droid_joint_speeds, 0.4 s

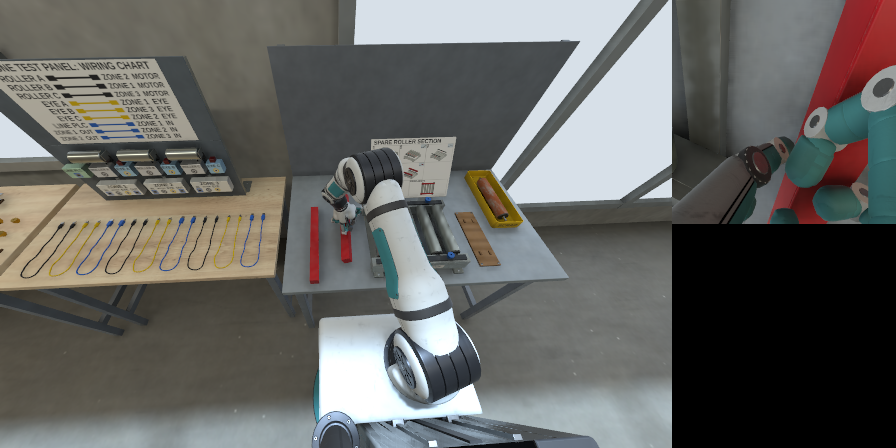R joints -16 57 87 -33 41 -6, 651 74 39, 10 -34 -94, 69 71 -18, 20, tips 0 0 147, 21 -12 103, 16 22 108, -16 22 109, -25 -8 108. Torso joints 768. Base. Camera 14 182 886, 60 -3 -80, -6 -100 0

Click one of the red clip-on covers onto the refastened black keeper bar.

[0.04, -0.07, 0.06, -0.01, -0.01, -0.03, 0.87, 0.000, 0.000, 0.000, -0.001, 0.001, 0.000, 0.000, 0.000, 0.000, 0.000, 0.000, 0.000, 0.000, 0.000, 0.000, 0.001, 0.000, 0.000, 0.002]
